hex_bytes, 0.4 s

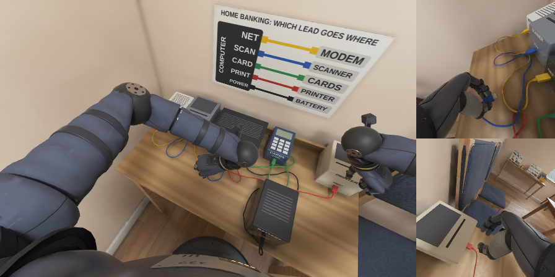R 468 532 221, 8 99 14, 86 0 -50, 24, tips 15 27 124, 24 67 126, 6 66 125, -10 40 66, -21 39 60. L 1 614 300, 1 99 13, 99 0 -10, 11, tips 15 -35 124, 24 -60 125, 5 -61 124, -10 -43 56, -22 -42 51. Base. Head 9 54. Camera 685, 0 81 58, 100 0 0

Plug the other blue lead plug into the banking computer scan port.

800800800800800800C0080080080080080080080080080080080080080080080097483883278480EBEDFFF800800800800800800800800800800800800800800800800800800800800
